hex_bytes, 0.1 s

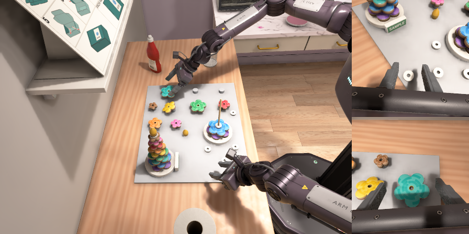R -87 786 841, -70 71 -10, -14 0 99, 96. L 89 790 402, -53 70 47, 67 0 75, 44. Camera 856, -6 77 64, 100 7 0

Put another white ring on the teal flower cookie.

7C28088448008008002138008008008008008009A3
